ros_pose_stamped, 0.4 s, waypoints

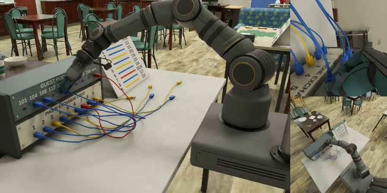R 645 108 980, 57 6 -82, -12 99 -1, 4, tips 15 28 104, 13 51 106, 5 38 52. Base. Camera 48 768 1312, 37 -84 -39, -91 -40 0
pose: {position: {x: 0.6452, y: 0.1083, z: 0.9797}, orientation: {x: -0.057, y: 0.952, z: 0.012, w: 0.299}}
gripper: {position: 0.0038}
thumb: {thumb_x: 0.0153, thumb_y: 0.0280, thumb_z: 0.1044}
index: {index_x: 0.0135, index_y: 0.0511, index_z: 0.1063}
middle: {middle_x: 0.0052, middle_y: 0.0377, middle_z: 0.0524}
base: {forward: 0.0000, left: 0.0000, turn_left: 0.000}

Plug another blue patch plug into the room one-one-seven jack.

pose: {position: {x: 0.6320, y: 0.1087, z: 1.0046}, orientation: {x: -0.051, y: 0.953, z: 0.009, w: 0.300}}
gripper: {position: 0.0077}
thumb: {thumb_x: 0.0154, thumb_y: 0.0253, thumb_z: 0.1036}
index: {index_x: 0.0133, index_y: 0.0531, index_z: 0.1056}
middle: {middle_x: 0.0052, middle_y: 0.0377, middle_z: 0.0531}
